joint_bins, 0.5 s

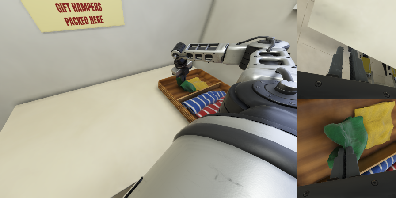R joints 82 87 -94 92 -114 89 25, 341 -597 95, -13 -40 -90, -26 -86 43, 3. L joints 116 79 -105 126 101 -96 46, 328 314 203, -1 0 -100, -3 -100 0, 14. Torso joints 395. Base. Head -43 46. Camera 99 -55 470, 51 -48 -72, -68 -73 0

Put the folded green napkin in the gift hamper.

118 115 122 136 116 128 155 0 128 128 128 128 128 128 128 31 128 128 128 128 128 128
